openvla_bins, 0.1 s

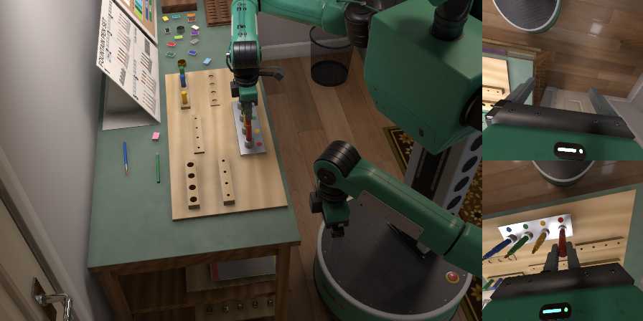R 20 -139 1581, 4 68 73, 12 72 -68, 16. L 193 148 1196, 4 68 73, 13 73 -68, 110. Base. Camera 1230, -4 -68 -73

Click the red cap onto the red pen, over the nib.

128 129 129 128 128 128 19 128 128 128 128 128 128 255 128 128 128
